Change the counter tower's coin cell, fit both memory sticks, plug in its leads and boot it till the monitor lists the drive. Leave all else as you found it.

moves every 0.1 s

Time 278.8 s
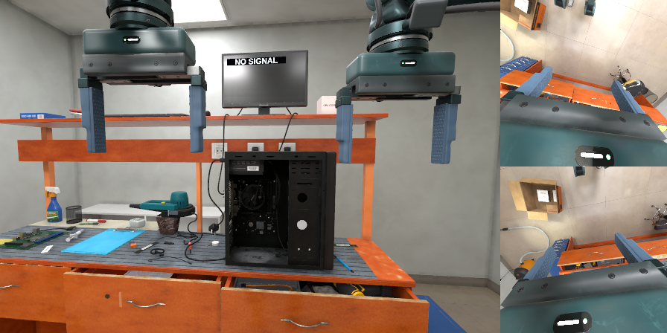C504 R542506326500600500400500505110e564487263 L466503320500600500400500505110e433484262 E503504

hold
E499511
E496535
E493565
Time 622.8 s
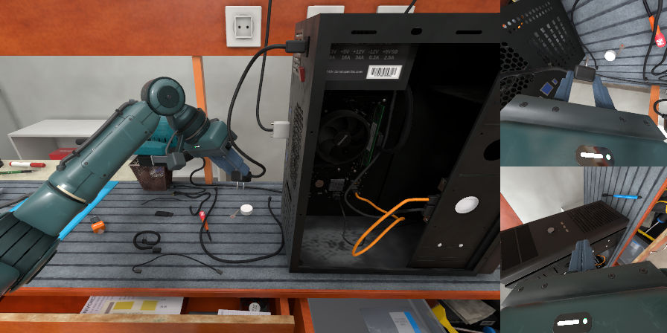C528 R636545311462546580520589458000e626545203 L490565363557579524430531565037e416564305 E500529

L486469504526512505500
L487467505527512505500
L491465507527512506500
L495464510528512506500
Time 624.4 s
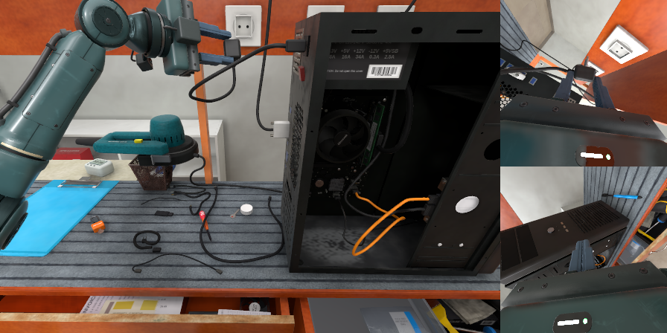C528 R636545311463547580520589458000e626545203 L487504381578514561493405530037e411550305 E500529

L509477522522509505500
L509478521522509505500
L507483516517507504500
L505489511512505502500
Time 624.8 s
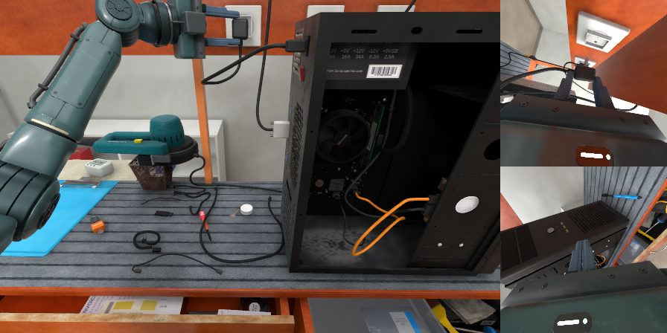C528 R636545311463547580520589458000e626545203 L491496389584502553500400503037e422545308 E500529

L502494505506502501500
hold
L499500500501500501500
hold
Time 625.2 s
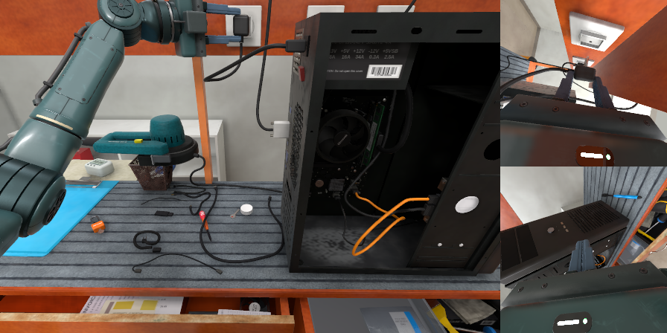C528 R636545311463547580520589458000e626545203 L491495390585501552501400499037e424544308 E500529

L500500500500500500500
hold
L500500501
L500500505
L500499509
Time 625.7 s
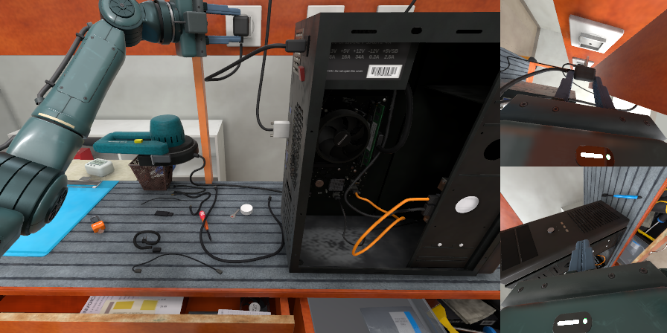C528 R636545311463547580520589458000e626545203 L491495392585501553501400500037e425543308 E500529

L501499511
L501499513
L501499513
L500499511
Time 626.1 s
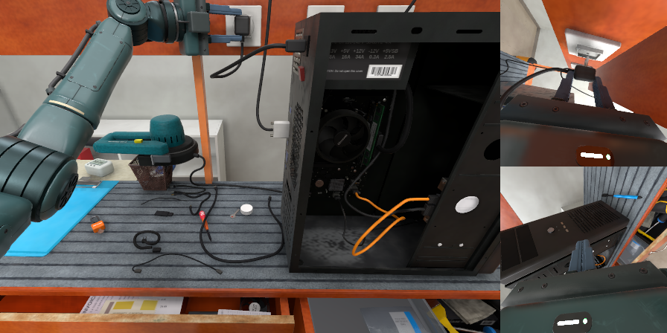C528 R636545311463547580520589458000e626545203 L492494397585501552501400500037e430538309 E500529

L500499506
hold
hold
hold
L500501501
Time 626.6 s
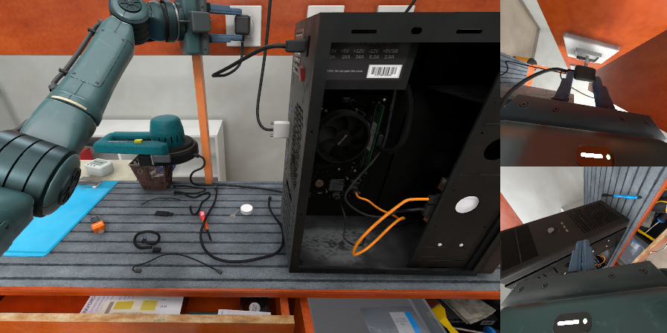C528 R636545311463547580520589458000e626545203 L492494398585501553501400499037e431536309 E500529

L500501503
L500500504
L500500504
L500500503
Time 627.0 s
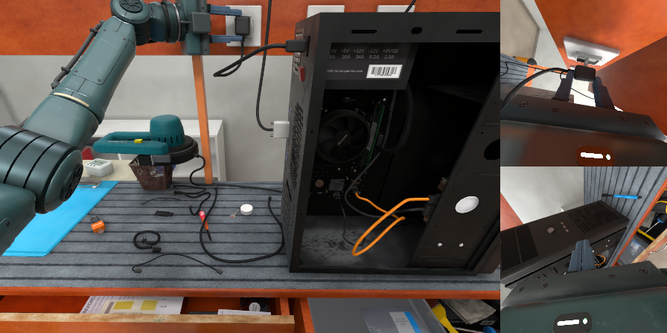C528 R636545311463547580520589458000e626545203 L492494400585501552501400500037e433535309 E500529

L500500503
L499500504
L499500504
L499501505
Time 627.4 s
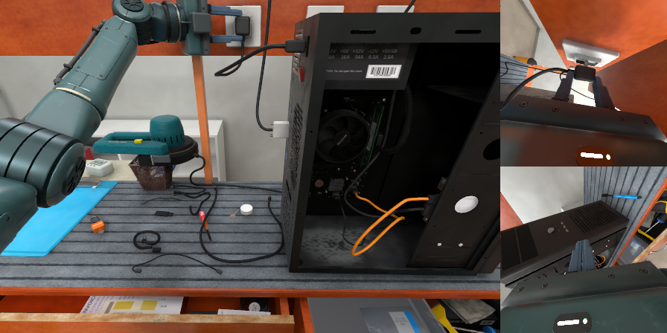C528 R636545311462546580520589458000e626545203 L492494401585501552501400499037e434533309 E500529

L499501505
L499500500
hold
hold
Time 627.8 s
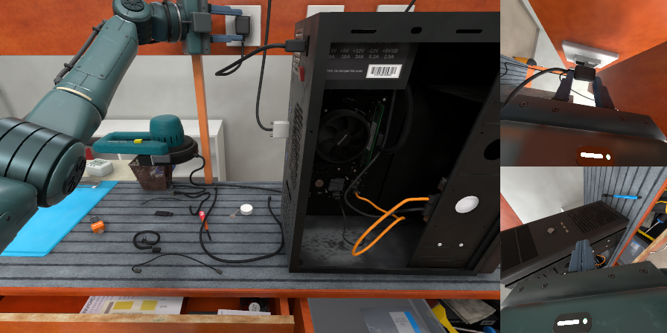C528 R636545311462547580520589458000e626545203 L492494401585501552501400499037e434533308 E500529

hold
hold
hold
L499500503
L499501506500500501500
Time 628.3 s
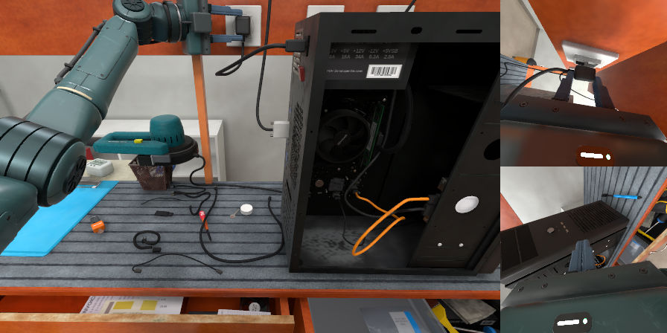C528 R636545311463546580520589458000e626545203 L492494401585501552501400500037e435532308 E500529

L499501506
hold
hold
L499502507501497501500
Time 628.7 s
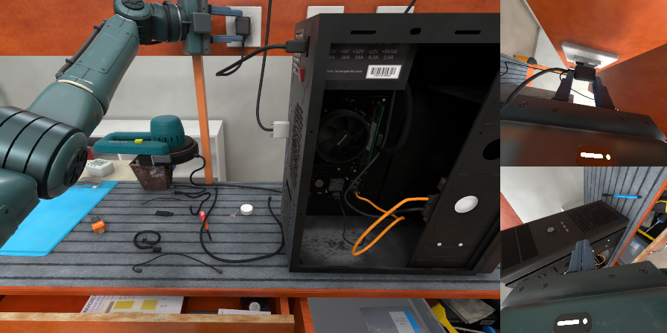C528 R636544311463546580520589458000e626546204 L492494402586501551501400500037e437529308 E500529

L499503509502496501500
L499504509
L499504508
hold
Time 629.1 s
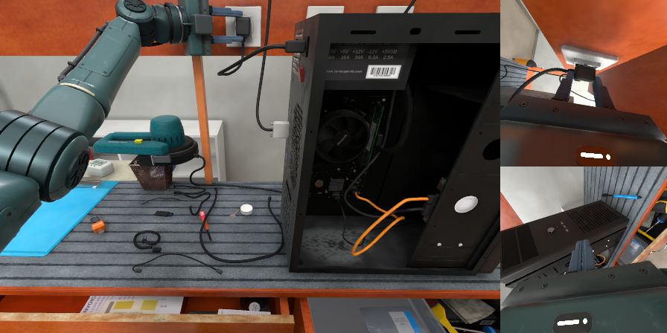C528 R636544311462546580520589458000e626545204 L492494403585500553501400498037e436531309 E500529

L500502505
L499501505
L498501505
L497502505
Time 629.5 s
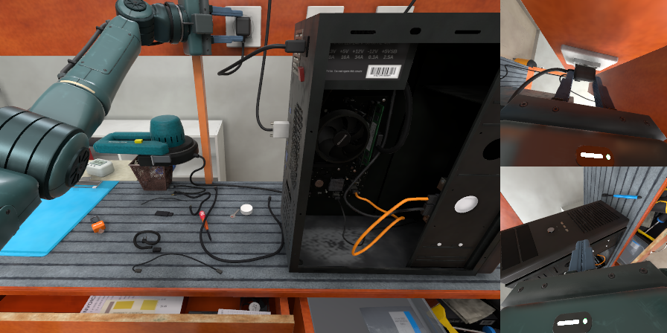C528 R636545311462546580520589458000e626545204 L492494403585500553501400499037e437530308 E500529

hold
L497503504
L498504504
hold
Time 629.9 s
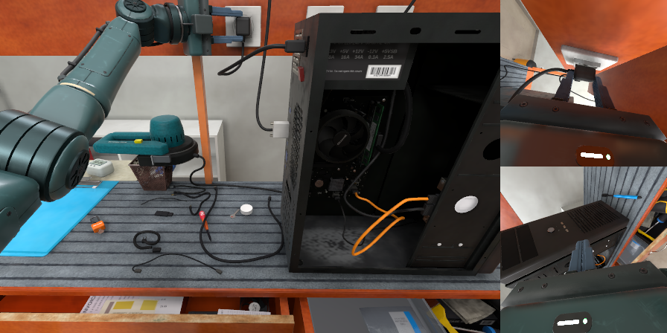C528 R636545311462546580520589458000e626545204 L492494403585500553501400498037e436530308 E500529

L498502504
hold
hold
L498503508499498501500
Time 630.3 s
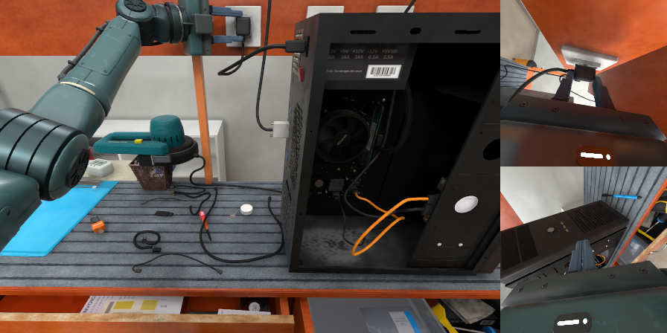C528 R636545311462546580520589458000e626545204 L492494403585500553501400498037e437530308 E500529

L498504510498497501500
L498504510
hold
hold
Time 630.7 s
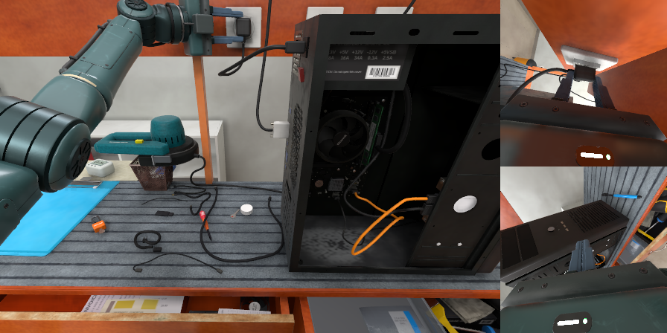C528 R636544311463546580520589458000e626546204 L492494404585501553501400500037e439527308 E500529

hold
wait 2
L499504510e507498499
Le509498499
hold
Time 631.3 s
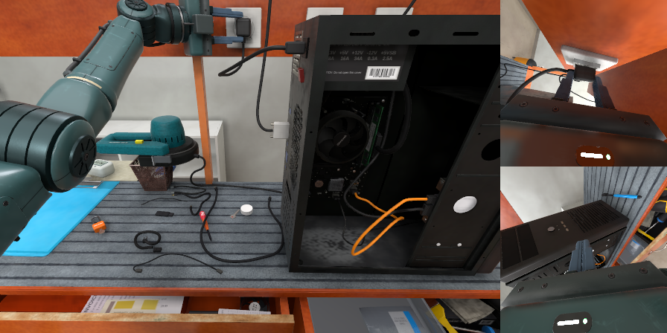C528 R636544311463546580520589458000e626546204 L492494404585501553501400500037e440527308 E500529

hold
Le508497499
hold
hold
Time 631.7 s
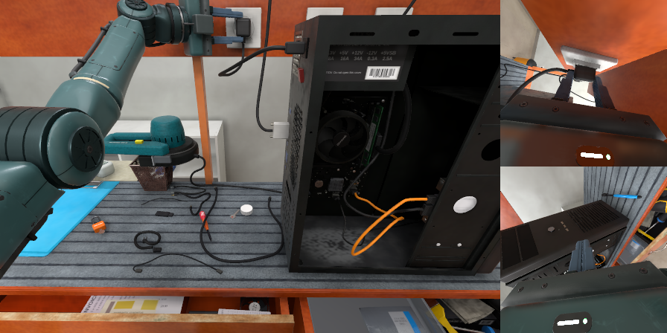C528 R636545311463546580520589458000e626546204 L492494404585501553501400500037e442528308 E500529

Le507497498
L500504509
hold
L499505510e502491497
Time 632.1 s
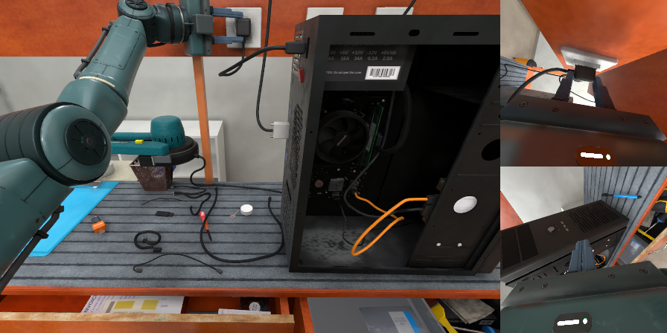C528 R636544311463546580520589458000e626546204 L492494404585501553501400500037e444527308 E500529

L498506513e495476492
L500507513e488471489
L500507511500496502500e491480493
Le498494497
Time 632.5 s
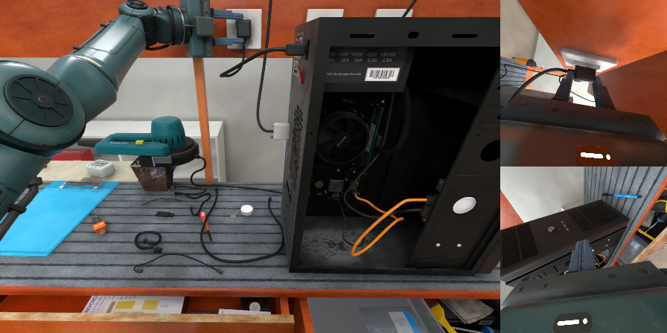C528 R636545311463546580520589458000e626546204 L492495405585501553501400499037e441518305 E500529

hold
hold
hold
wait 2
L499508514499495502500e507509503
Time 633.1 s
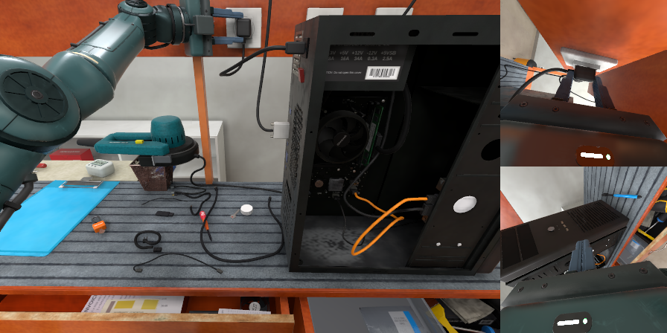C528 R636544311463546580520589458000e626546204 L492494405585501553501400499037e440517305 E500529

L499509515499494503500e511516506
Le509513504
L499509515
hold
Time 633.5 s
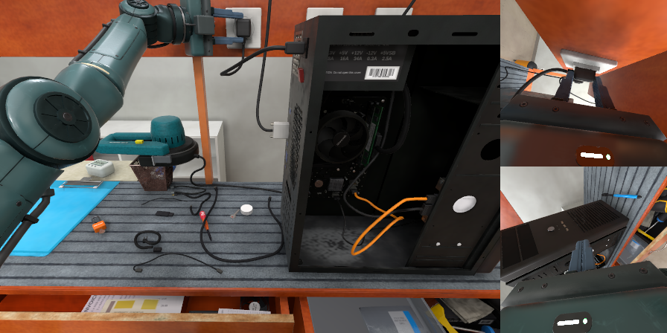C528 R636544311463546580520589458000e626546204 L492494406584501555502400499037e443522307 E500529

hold
L500507508499498501500e506510502
L501504503499500501500
L502502498500502501500
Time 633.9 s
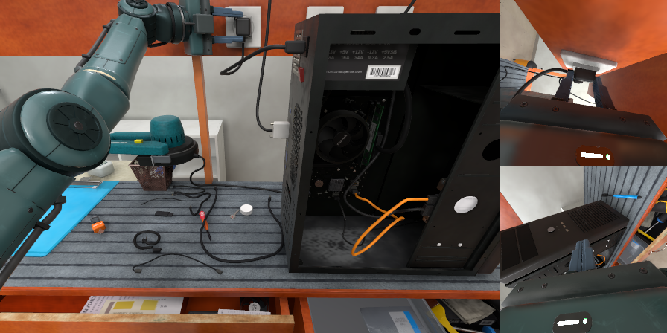C528 R636545311462546580520589458000e626545203 L492494405584501554501400500037e445525307 E500529

L503501493500503500513
L503500492500503500500
hold
hold
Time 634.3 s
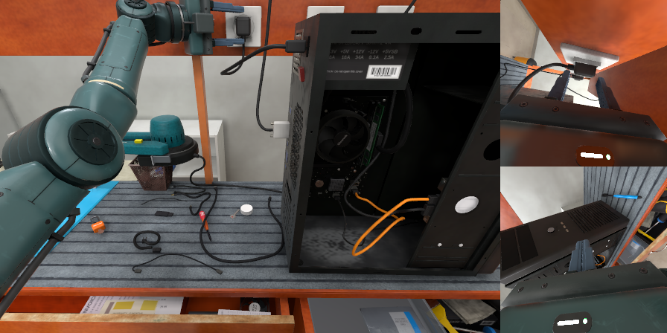C528 R636545311462546580520589458000e626546204 L493494402585500552501400499050e447529308 E500529

hold
hold
hold
L494499497
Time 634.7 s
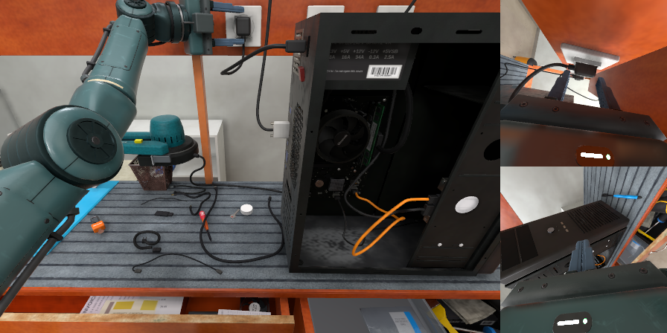C528 R636545311462546580520589458000e626545203 L492494402586501552501400499050e447529307 E500529

L487500494
L480500490
L477499485
L476499475
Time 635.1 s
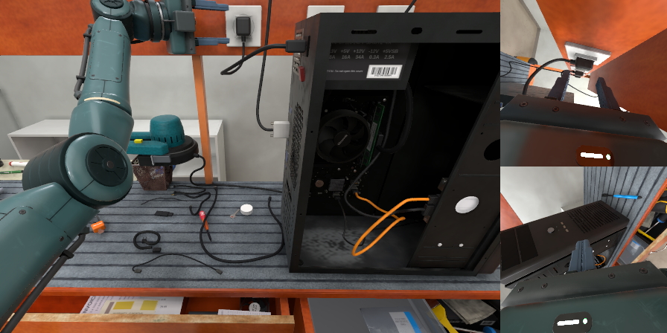C528 R636545311462547580520589458000e626545203 L483494397585501552501400499050e447537309 E500529

L478500465
L481501459
L482501457
L483501455
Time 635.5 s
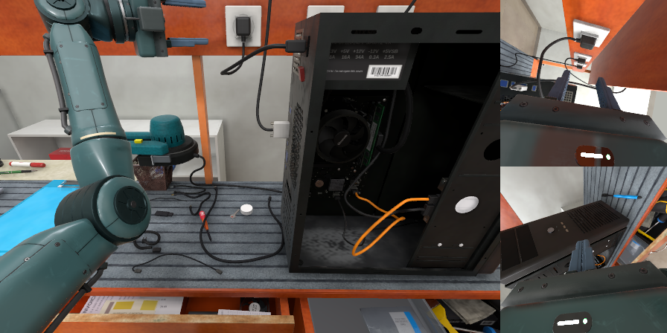C528 R636545311462547580520589458000e626545203 L474494379585501553501400499050e450551309 E500529

L486502452500500501460e495523499
L497505453498500503460e488525498
L508508456497501505460e484523498
L517511456496501506461e484518498
